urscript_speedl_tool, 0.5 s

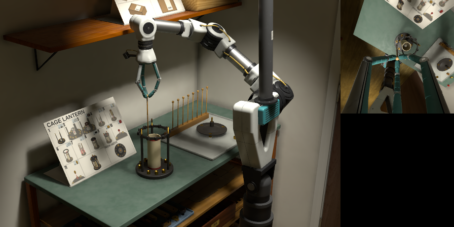R -98 710 1907, 1 100 1, 61 -2 79, 6, tips 0 -10 199, 9 5 199, -7 5 199. Base. Camera 1108, 0 38 92, 100 0 0

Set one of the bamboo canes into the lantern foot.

speedl(in_tool([-0.001, 0.000, 0.013, 0.00, 0.00, 0.00]), a=5)
rq_move(250)
set_thumb([0.000, 0.000, 0.000])
set_index([0.000, 0.000, 0.000])
set_middle([0.000, 0.000, 0.000])
set_base([0.000, 0.000, 0.000])
